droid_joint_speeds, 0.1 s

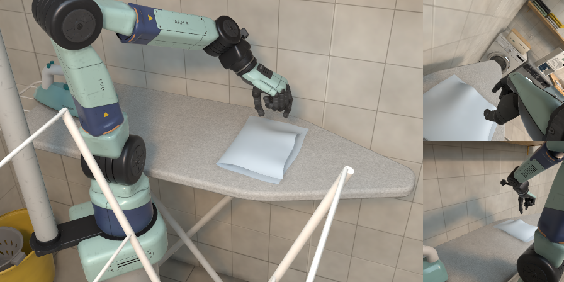R joints -50 -11 -38 122 -52 49 79, 423 -25 1009, 7 -4 -100, 78 -62 7, 28, tips 14 17 125, 15 77 126, 7 44 74, -10 40 66, -21 39 59. Camera -118 -987 1699, 29 76 -58, 92 -38 -3

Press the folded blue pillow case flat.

[-0.02, -0.50, 0.12, 0.08, 0.02, 0.62, 0.02, 0.71, 0.000, 0.000, 0.000, 0.000, 0.000, 0.000, 0.000, 0.000, 0.000, 0.000, 0.000, 0.000, 0.000, 0.000, 0.000]
